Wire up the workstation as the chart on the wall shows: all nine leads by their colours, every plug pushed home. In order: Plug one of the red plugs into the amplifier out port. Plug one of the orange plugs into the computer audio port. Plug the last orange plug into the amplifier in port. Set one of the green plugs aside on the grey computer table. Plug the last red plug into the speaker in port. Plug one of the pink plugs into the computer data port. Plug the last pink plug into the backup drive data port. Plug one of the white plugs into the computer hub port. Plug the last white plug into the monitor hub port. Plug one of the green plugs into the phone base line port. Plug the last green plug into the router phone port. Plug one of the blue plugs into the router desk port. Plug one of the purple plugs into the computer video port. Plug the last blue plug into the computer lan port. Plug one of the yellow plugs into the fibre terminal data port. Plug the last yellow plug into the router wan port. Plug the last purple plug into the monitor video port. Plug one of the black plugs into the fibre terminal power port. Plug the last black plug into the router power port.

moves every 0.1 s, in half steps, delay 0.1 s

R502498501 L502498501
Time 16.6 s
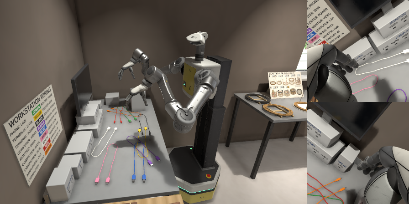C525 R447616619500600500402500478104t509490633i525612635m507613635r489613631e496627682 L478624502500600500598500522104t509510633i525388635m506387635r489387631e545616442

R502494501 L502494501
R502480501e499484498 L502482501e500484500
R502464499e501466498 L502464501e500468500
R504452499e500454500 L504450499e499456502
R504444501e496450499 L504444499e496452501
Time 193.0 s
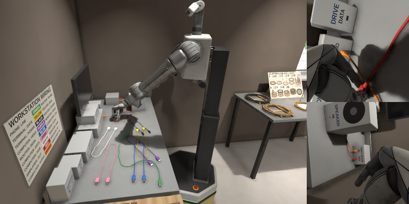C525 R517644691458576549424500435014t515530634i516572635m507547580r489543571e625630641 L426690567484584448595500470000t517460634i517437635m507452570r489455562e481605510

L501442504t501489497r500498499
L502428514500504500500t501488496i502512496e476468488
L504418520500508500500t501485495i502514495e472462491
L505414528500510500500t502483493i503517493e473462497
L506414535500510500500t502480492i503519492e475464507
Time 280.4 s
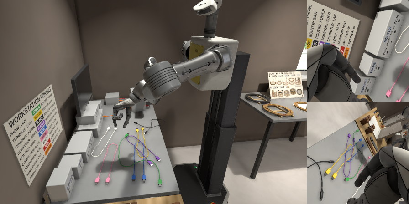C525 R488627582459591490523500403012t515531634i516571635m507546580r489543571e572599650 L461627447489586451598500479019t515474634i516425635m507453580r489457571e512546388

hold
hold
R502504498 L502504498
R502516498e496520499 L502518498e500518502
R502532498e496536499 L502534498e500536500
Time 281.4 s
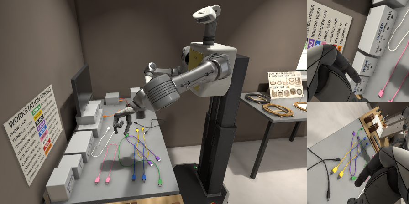C525 R488640582459591490523500403012t515531634i516571635m507546580r489543571e572610649 L461640447489586451598500479019t515474634i516425635m507453580r489457571e511558388

R502538498e496542501 L502538498e500542500
R502536498e494542501 L502536498e500540500
R502524498e491534502 L502524498e500528500
L502510498
hold
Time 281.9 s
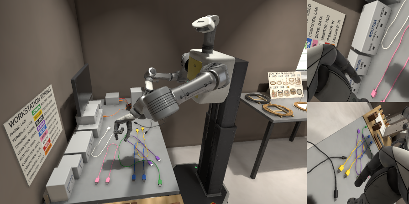C525 R488649582459590490523500403012t515531634i516571635m507546580r489543571e572621649 L461649447489586451598500479019t515474634i516425635m507453580r489457571e512568388

L502498498
hold
hold
L484502480500498500500
L464506459500496500500
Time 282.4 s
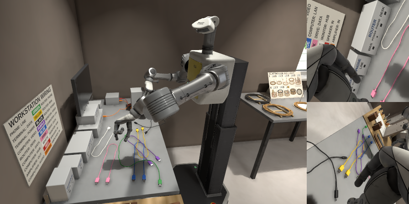C525 R488649582459590490523500403012t515531634i516571635m507546580r489543571e572621650 L461649447489586451598500479019t515474634i516425635m507453580r489457571e512568388

L447510444498492500500
L437516433498490502500e508496491
L435528431498488502500e502508498
L439540434498488502500e497520505
L445556441498488502500e488536516
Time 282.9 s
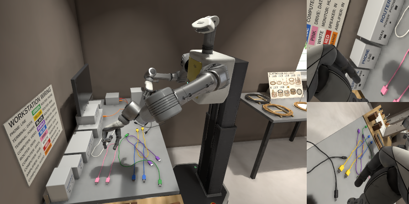C525 R488649581459590490523500403012t515531634i516571635m507546580r489543571e572621649 L445655430495585448599499489019t515474634i516425635m507453580r489457571e513569386

L451570451497488503500e485548523
L462574459497490503500
L470570467498492502500
L479556475500494502500
L487542483500496502500
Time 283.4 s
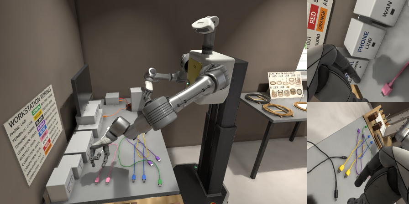C525 R488649581459590490523500403012t515531634i516571635m507546580r489543571e572621650 L433674418500584446600499499019t515474634i516425635m507453580r489457571e510582392

L494522490
hold
hold
hold
L502524500500498500500e493516515
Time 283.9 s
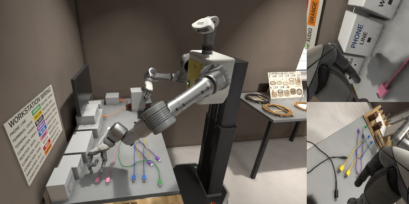C525 R488649582459590490523500403012t515531634i516571635m507546580r489543571e572621650 L432678417500584446600500500019t515474634i516425635m507453580r489457571e510584393

L500550500e493536523
L500554500500498502500e497540522
L502544498
L504530499
L504522499
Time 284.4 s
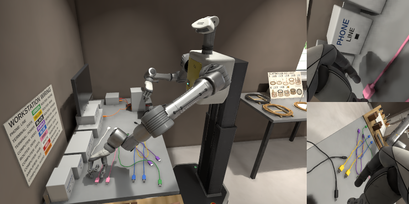C525 R488649582459591490523500403012t515531634i516571635m507546580r489543571e572621650 L431689417501584445600500501019t515474634i516425635m507453580r489457571e509592397

L502510498
hold
hold
Lt501496500i500503500
Lt501494500i500505500
Li500505500
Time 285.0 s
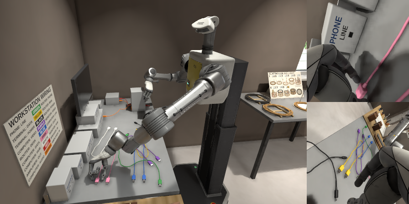C525 R488649582459590490523500403012t515531634i516571635m507546580r489543571e572621650 L431691417500584445600500501018t515473634i516425635m507453580r489457571e510594398

Lt501495500i500505500
Lt501496500i500506500
Lt501496500i501506500
Lt501496500i501506500
Lt500499499i500503499
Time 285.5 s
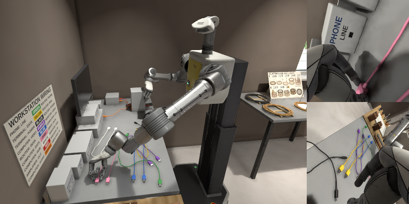C525 R488649582459590490523500403012t515531634i516571635m507546580r489543571e572621650 L431691417500584445600500501007t516465635i517432636m507453580r489457571e510594398

Lt501490497i502512496m500500498r500500498
Lt502480493i503520492m500500496r500500497
Lt502481494i503518494r500500497
Lt501488497i502510497m500500497r500500497
Lt501489497m500500497r500500497
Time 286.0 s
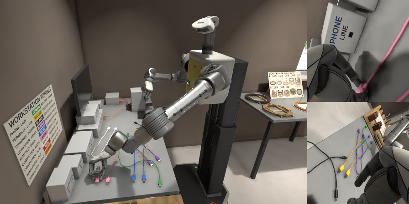C525 R488649582459590490523500403012t515531634i516571635m507546580r489543571e572621650 L432691417500584445600500501005t516464634i517435635m507452576r489457568e510594398

Lt501488497m500500497r500500497
Lt501488497m500500497r500500497
Lt501488497m500500497r500499497
Lt501487496i501512496m500500497r500499497
R499490494500498500500 L502492500t501488496i501511497m500500497r500499497
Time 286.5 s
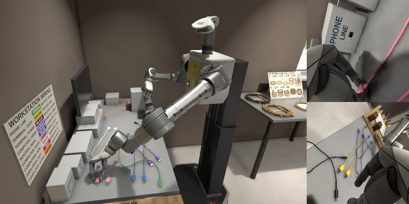C525 R488649582459590490523500403012t515531634i516571635m507546580r489543571e572621650 L432691417500584445600500501005t516465634i517435635m507452572r489456563e510594398

R498474483500496498500 L500476500t501488496m500500497r500499498
R494456472501492494500 L500452508500504500500t501488496m500500497
R490444463504488491500 L499428524500510500500t501489497m500499498r500498499e490448488
R487436456504484491500 L497412542500520500500t501488496i502513495e488434487
R486438452503482488500 L496404558500528498500t502485495i503516494e493432486
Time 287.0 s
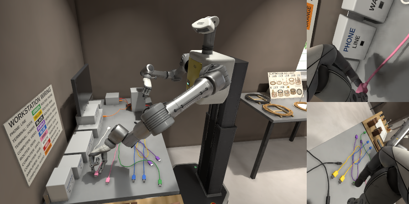C525 R486640575464593489530500405012t515531634i516571635m507546580r489543571e560618651 L431680421497584446600501496005t516464634i517434636m507452568r489454560e509587395

R483444447503482488500 L497402569500534498500t502483494i503518493e491434492
R482450441504480489500 L497404573500540500500t502480493i503519493e493434494
R481460435505480487500 L495410579500544500500t503478492i504522492e492438500
R478470430507480487500 L496420587500546498500t503475490i505524490e490446506
R477480427507480487500 L493434597500546498500t503476490i504524490
